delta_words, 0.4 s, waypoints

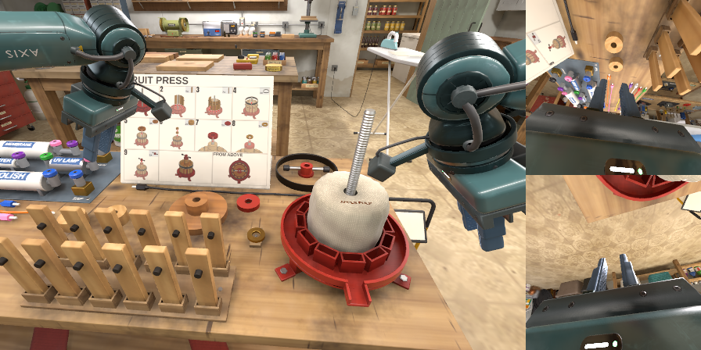R 275 228 221, 50 87 -4, 9 0 100, 24. L -303 208 402, -49 87 9, -18 0 -98, 24. Base. Head 2 33. Camera 403, 0 55 84, 100 0 0

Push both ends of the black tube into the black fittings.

R right 70 down 2 away 74 tipleft 3 L left 9 down 38 away 44 tipnear 1 tipright 2
